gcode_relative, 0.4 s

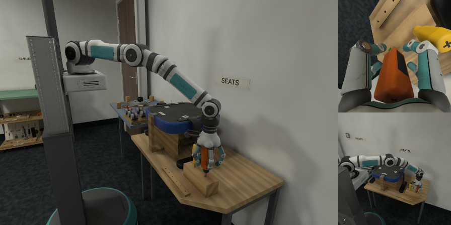R 495 -556 150, 0 0 -100, 99 -16 0, 70, tips 0 -43 147, 41 -14 146, 25 35 147, -26 35 146, -41 -13 146. Base. Camera -3 -1123 608, 45 84 -30, 88 -47 1

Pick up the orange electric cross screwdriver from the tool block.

G91 G1 X0.1 Y0.3 Z-3.8 A0.0 B0.0 C0.0 S70.6
